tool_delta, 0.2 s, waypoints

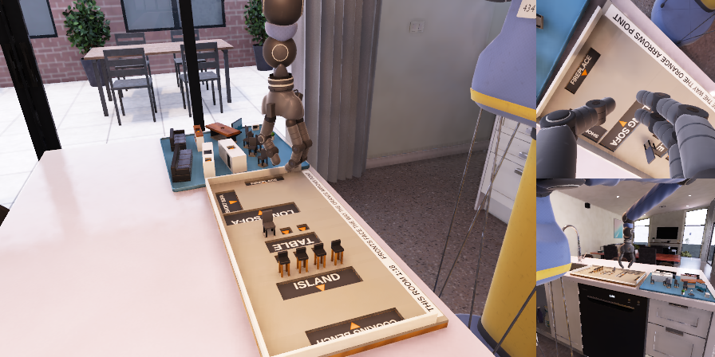R 27 396 896, 2 100 -3, 77 -4 -63, 29, tips 0 -26 177, 15 25 178, -15 25 178. Base. Camera 515, -1 45 89, 100 3 0

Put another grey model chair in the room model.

R530453497500501498499t500500500i500500500m500500500 B500500500
